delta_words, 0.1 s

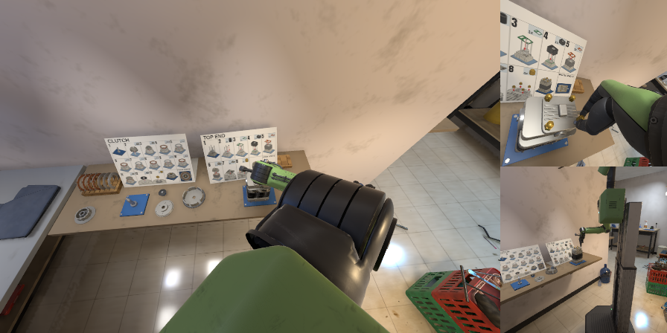R 85 667 406, 2 100 -1, 52 0 85, 1, tips 15 36 124, 16 59 125, 7 45 63, -10 43 56. Base. Head -49 54. Camera 892, 0 81 58, 100 0 0

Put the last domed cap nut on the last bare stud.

R down 3 close 1t502513496i502487495m500500501r500500500 B500500500 E500500
